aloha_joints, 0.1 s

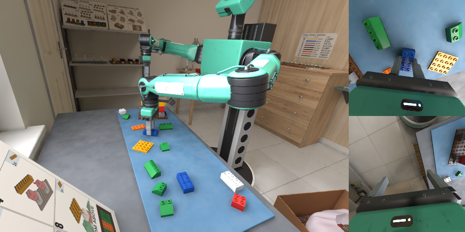R joints 100 67 -90 123 -82 96 -113, 464 -320 192, 0 -1 -100, 18 98 -1, 110. L joints 85 36 -97 101 84 -81 30, 575 144 28, -1 0 -100, 58 81 0, 30. Torso joints 511. Base. Camera 776 788 401, -40 -82 -40, -91 42 6
[1.484, 0.625, -1.697, 1.756, 1.473, -1.414, 0.524, 0.28, 1.753, 1.176, -1.571, 2.153, -1.431, 1.683, -1.973, 1.00, 0.511, 0.000, 0.000, 0.000]

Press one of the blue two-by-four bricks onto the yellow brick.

[1.492, 0.627, -1.691, 1.761, 1.480, -1.423, 0.526, 0.17, 1.752, 1.176, -1.571, 2.153, -1.431, 1.683, -1.973, 1.00, 0.511, 0.000, 0.000, 0.000]
